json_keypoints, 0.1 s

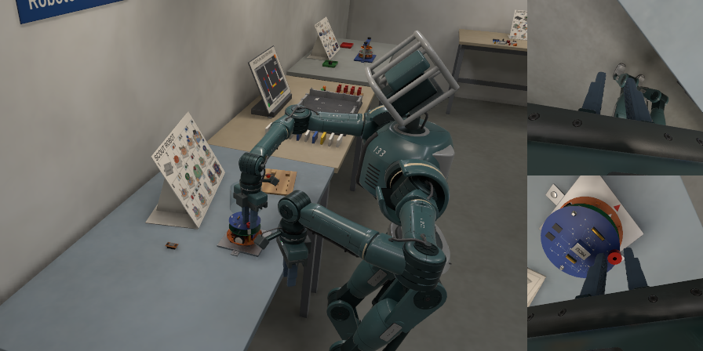R 490 46 952, 1 2 -100, -73 68 1, 25. L 357 380 1023, 0 0 -100, 30 -95 0, 27. Base. Camera 379 1327 1819, 5 -88 -48, -100 -7 4
{"right": {"points": [489.2, 44.0, 1071.8, 506.2, 30.5, 951.7, 473.5, 61.1, 952.0]}, "left": {"points": [357.5, 379.8, 1142.9, 364.4, 357.6, 1022.8, 350.1, 402.2, 1022.9]}, "base": [0.0, 0.0, 0.000]}

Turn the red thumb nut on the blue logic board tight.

{"right": {"points": [489.0, 44.0, 1072.0, 496.8, 38.7, 952.0, 482.7, 52.9, 952.1]}, "base": [0.0, -0.1, 0.000]}
